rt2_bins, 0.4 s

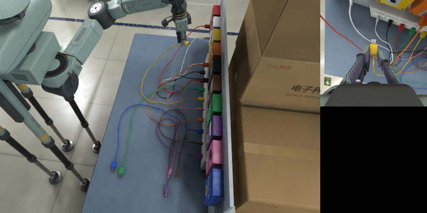R 706 356 210, 16 4 -99, 28 -96 0, 19. Base. Camera 718 -568 975, -7 56 -82, 99 13 0

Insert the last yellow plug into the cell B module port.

0 180 122 114 128 128 80 255 128 128 128
